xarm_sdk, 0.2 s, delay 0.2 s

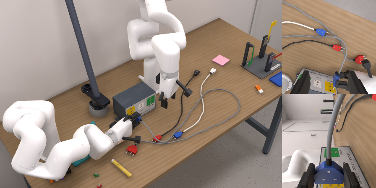R 241 39 887, -8 100 -2, -3 -2 -100, 46. L 367 126 1053, 1 0 -100, 26 -97 1, 62. Camera 1166 -758 2190, -54 49 -68, 68 73 -1
right.set_servo_cartesian([240.6, 39.1, 886.6, -90.9, 2.1, 4.6])
right.set_gripper_position(438)
left.set_servo_cartesian([367.4, 125.8, 1052.5, 179.7, -0.4, 14.9])
left.set_gripper_position(592)

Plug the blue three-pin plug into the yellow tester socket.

right.set_servo_cartesian([236.4, 44.3, 879.0, -90.3, 0.1, 4.1])
right.set_gripper_position(315)
left.set_servo_cartesian([367.4, 126.1, 1052.8, 179.7, -0.3, 14.9])
